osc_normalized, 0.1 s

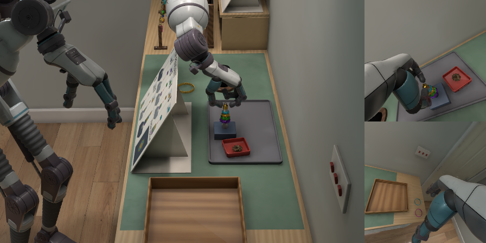R 729 -329 420, 0 0 -100, 100 0 0, 119, tips 21 -14 152, 30 130 154, 6 130 155. L 784 267 115, 0 -2 -100, -82 -58 1, 8, tips 24 -38 134, 26 -78 136, 9 -55 92. Base. Camera 1518 -1172 1150, -44 70 -56, 85 52 -2

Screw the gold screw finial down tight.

[0.000, 0.000, 0.000, 0.000, 0.000, 0.000, -1.00, 0.000, 0.000, 0.000, 0.000, 0.000, 0.000, 0.000, 0.000, 0.000, -0.004, 0.003, -0.005, -0.003, -0.003, 0.350, 0.87, 0.000, 0.000, 0.000, 0.000, 0.000, 0.000, 0.000, 0.000, 0.000, 0.000, 0.000, 0.000]
